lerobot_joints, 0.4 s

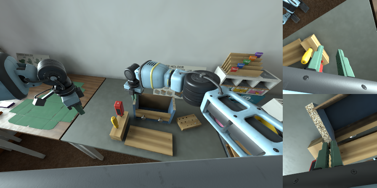R joints 99 -2 -101 52 94 -79 80, 555 17 954, 1 0 -100, -43 -90 -1, 6. L joints 126 56 -116 116 -81 79 2, 411 277 1048, 0 0 -100, 82 58 0, 30. Torso joints 497. Base. Head -3 45. Camera 121 -5 1425, 71 -4 -70, -5 -100 0
{"right_j1.pos": 99.3, "right_j2.pos": -2.1, "right_j3.pos": -100.6, "right_j4.pos": 52.0, "right_j5.pos": 93.7, "right_j6.pos": -79.3, "right_j7.pos": 79.8, "right_grip.pos": 6, "left_j1.pos": 126.3, "left_j2.pos": 55.6, "left_j3.pos": -116.3, "left_j4.pos": 115.9, "left_j5.pos": -80.7, "left_j6.pos": 78.9, "left_j7.pos": 1.6, "left_grip.pos": 28, "t1.pos": 496.9, "forward.pos": 0.0, "left.pos": 0.0, "turn_left.pos": 0.0, "pan.pos": -3.0, "tilt.pos": 44.6}

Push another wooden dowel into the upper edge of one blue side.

{"right_j1.pos": 99.3, "right_j2.pos": -2.0, "right_j3.pos": -100.6, "right_j4.pos": 52.4, "right_j5.pos": 93.5, "right_j6.pos": -79.3, "right_j7.pos": 80.2, "right_grip.pos": 19, "left_j1.pos": 126.5, "left_j2.pos": 55.6, "left_j3.pos": -116.2, "left_j4.pos": 116.0, "left_j5.pos": -80.7, "left_j6.pos": 79.0, "left_j7.pos": 1.7, "left_grip.pos": 28, "t1.pos": 496.5, "forward.pos": 0.0, "left.pos": 0.0, "turn_left.pos": 0.0, "pan.pos": -3.0, "tilt.pos": 44.6}
